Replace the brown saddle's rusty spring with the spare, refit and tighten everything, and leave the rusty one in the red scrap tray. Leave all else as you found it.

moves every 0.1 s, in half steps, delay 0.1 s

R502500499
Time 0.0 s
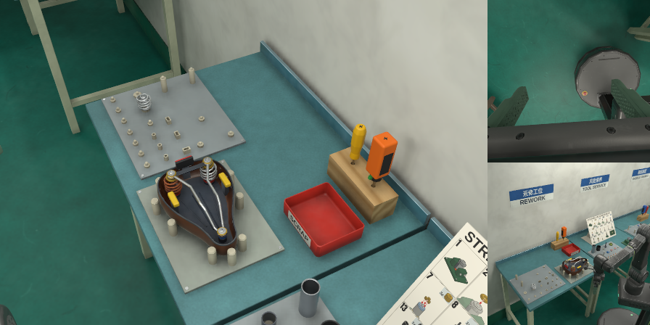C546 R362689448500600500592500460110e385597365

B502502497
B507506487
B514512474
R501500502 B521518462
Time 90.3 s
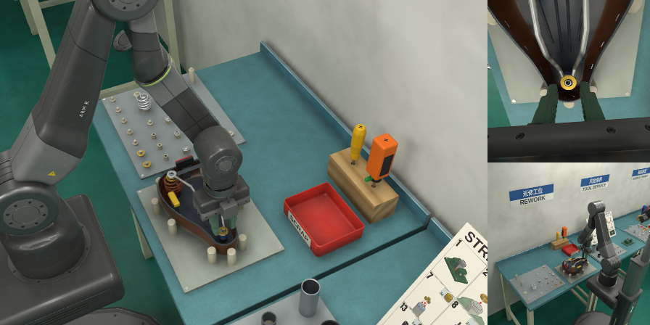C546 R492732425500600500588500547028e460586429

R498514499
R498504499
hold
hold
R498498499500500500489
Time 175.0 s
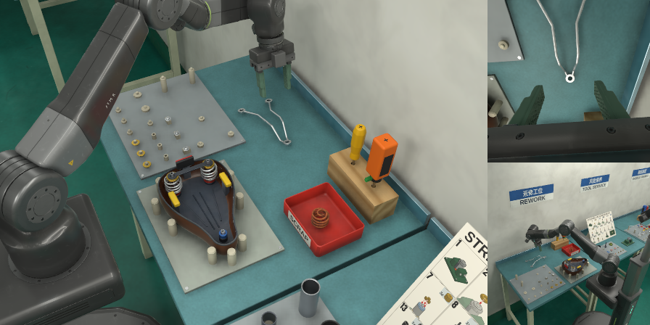C546 R524718531511597480588500548066e458624483

R498500499
R497512501
R495528504
R492550509
R490570513
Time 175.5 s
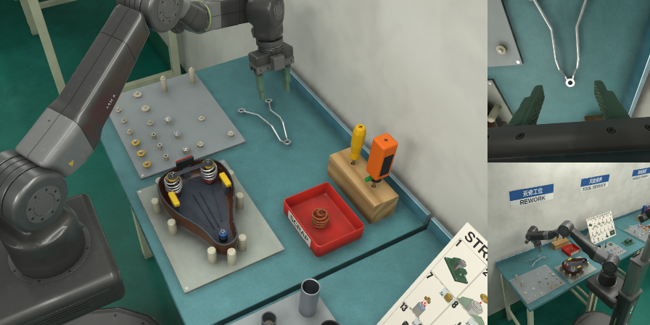C546 R523723532511597480588500547066e458626484

R488582516498500499500
R489586514
R493580508
R497566501
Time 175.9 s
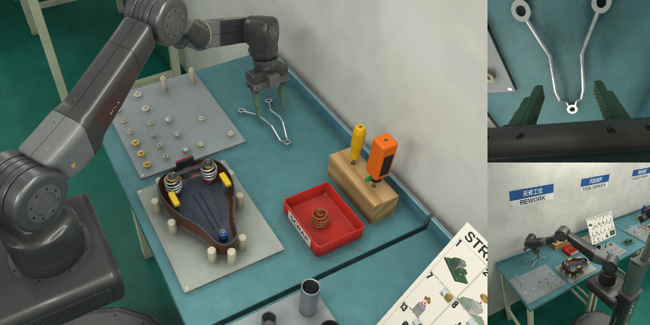C546 R521741535511597478588501547066e458637489

R498544499
R498528499
hold
R499502497
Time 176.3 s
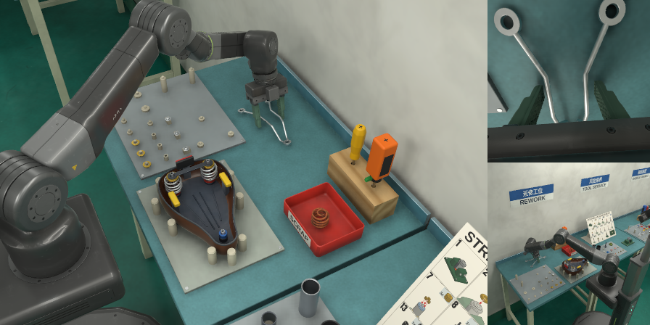C546 R521751536511597479588501547066e460645491

hold
R499498497500498500460
R499498497500498500460
R499498497501500498460
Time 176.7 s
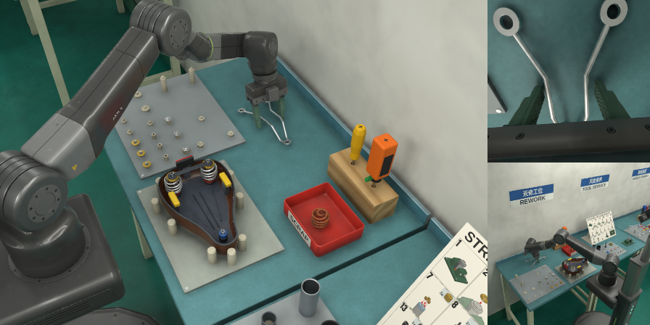C546 R521751536511597479588501548066e460645491

hold
R498498499500500500460
R498498499500500500460
R499498497500500500490
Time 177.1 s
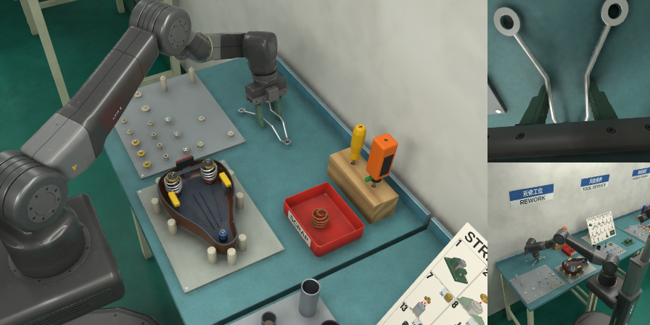C546 R521751536512597479588500548048e459645492

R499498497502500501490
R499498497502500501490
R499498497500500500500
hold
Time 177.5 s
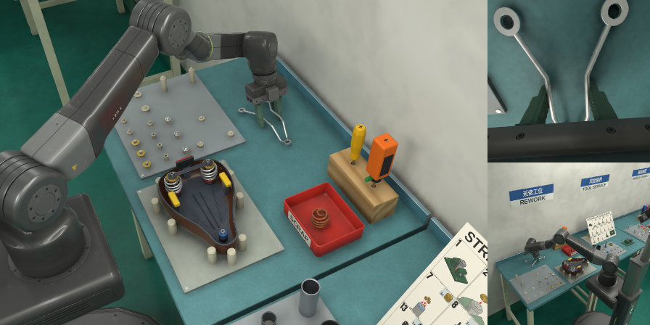C546 R521751536512597479588500548048e459644491

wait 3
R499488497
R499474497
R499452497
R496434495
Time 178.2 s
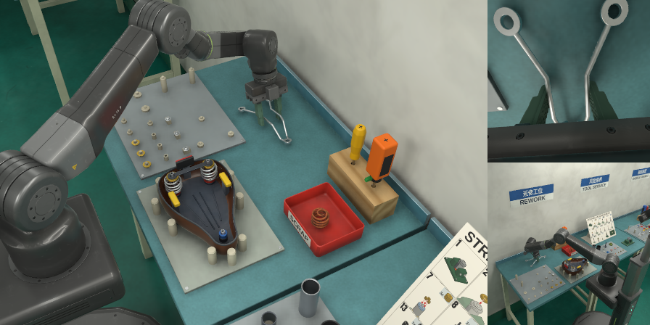C546 R521748535512597479588500548048e459643491

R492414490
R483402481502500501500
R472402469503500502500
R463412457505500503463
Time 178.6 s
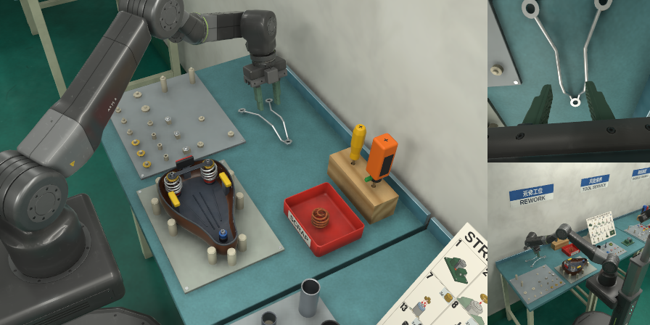C546 R519731534512597480588500548037e456630487

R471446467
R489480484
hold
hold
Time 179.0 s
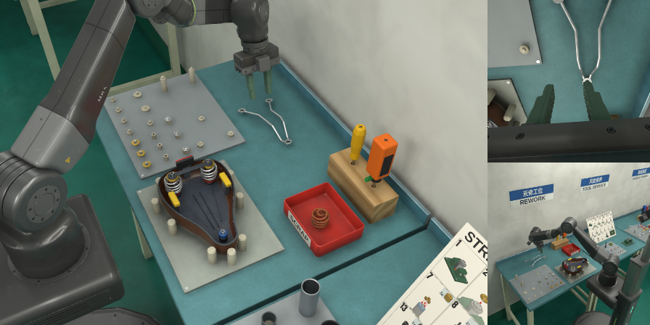C546 R514719528510598482588499548037e452616480

hold
R503510502500500500540
R511528509498500499540
R518550517498500499540
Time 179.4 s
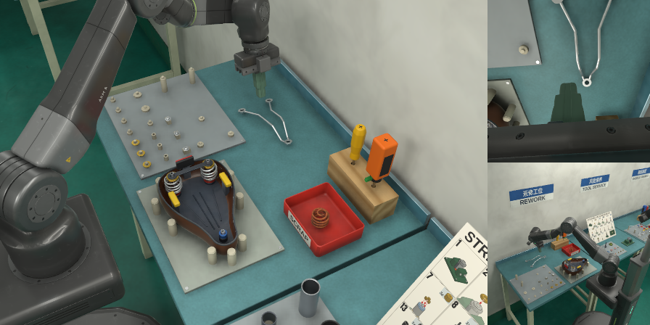C546 R514720528510598482588500548000e453617481

R522566525498498499540
R526578527498498499540
R525582524497500498526
R515576514499500497500
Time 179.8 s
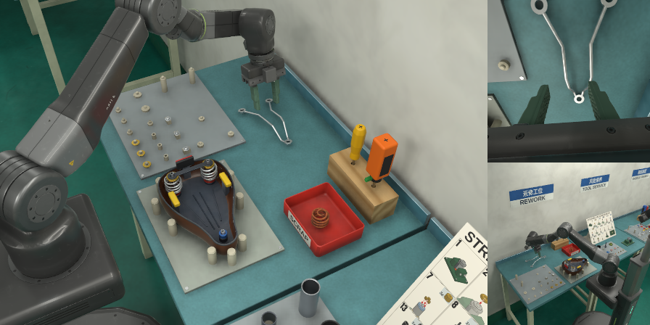C546 R519734533511597480587501549061e457631487

R505564503
R501544498
R499528497
R498512499
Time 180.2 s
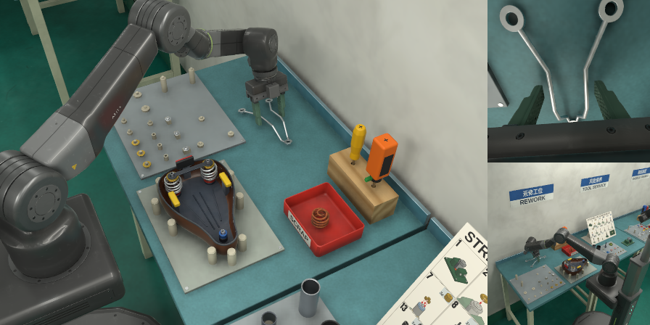C546 R521749535512597479587500549066e459643491

hold
R499498497
R499498497500500500460
R499498497500500500460
R499498497500500500460
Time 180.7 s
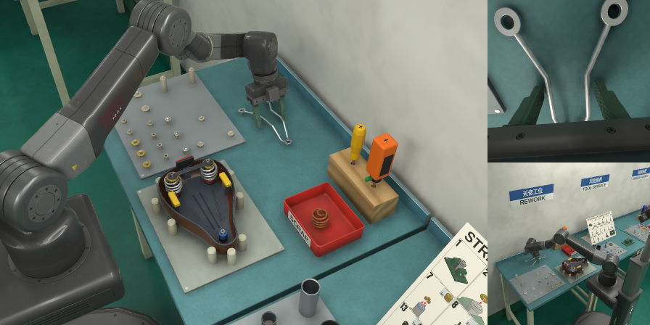C546 R521751536512597479587500549066e460644491

R499496497500500500460
R499496497500500500460
R499496497500500500490
R499498497500500500490
R499498497500500500490
hold
